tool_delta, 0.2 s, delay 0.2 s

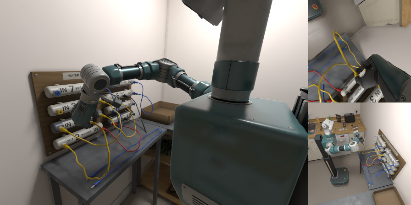R -243 248 533, -8 64 77, -53 62 -57, 1, tips 13 35 124, 17 56 126, 7 45 62, -10 43 56, -22 42 51. Base. Camera 505, 1 27 96, 100 -5 0

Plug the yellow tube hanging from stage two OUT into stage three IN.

R423521517490491490499t505527488i505473486m500500501r500500500l500500500 B500500500
